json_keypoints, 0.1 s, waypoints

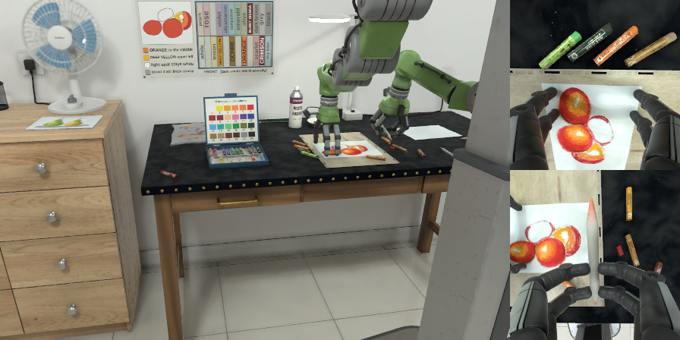R 512 -174 70, 25 -1 -97, -20 -98 -4, 7, tips 18 -12 129, 18 11 129, -18 11 130, -18 -12 130. L 618 -7 17, 0 0 -100, 98 -20 0, 112, tips 18 64 146, 18 -64 147, -18 -64 146, -18 64 147. Base. Camera -583 709 506, 86 -32 -39, -35 -94 0
{"right": {"points": [482.4, -172.7, 186.6, 514.6, -160.7, 70.8, 509.2, -187.2, 69.7], "thumb": [18.4, -12.3, 129.2], "index": [18.4, 10.8, 129.3], "middle": [-18.4, 10.9, 129.7], "ring": [-18.4, -11.7, 129.5]}, "left": {"points": [617.8, -6.6, 136.6, 682.0, -20.1, 16.6, 553.3, 6.6, 16.7], "thumb": [18.3, 64.0, 146.1], "index": [18.4, -63.6, 146.8], "middle": [-18.4, -63.6, 146.5], "ring": [-18.4, 64.1, 146.6]}, "base": [0.0, 0.0, 0.000]}

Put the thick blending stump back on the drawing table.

{"right": {"points": [484.2, -172.9, 186.0, 514.1, -164.5, 69.6, 510.1, -184.1, 68.9], "thumb": [18.4, -4.6, 124.7], "index": [18.4, -2.1, 121.6], "middle": [-18.4, -2.0, 121.3], "ring": [-18.4, 2.2, 121.6]}, "left": {"points": [615.6, -5.1, 129.0, 672.8, -17.3, 8.9, 557.8, 6.5, 9.1], "thumb": [18.3, 64.0, 145.8], "index": [18.4, -59.4, 147.5], "middle": [-18.4, -62.6, 146.7], "ring": [-18.4, 62.0, 147.1]}}
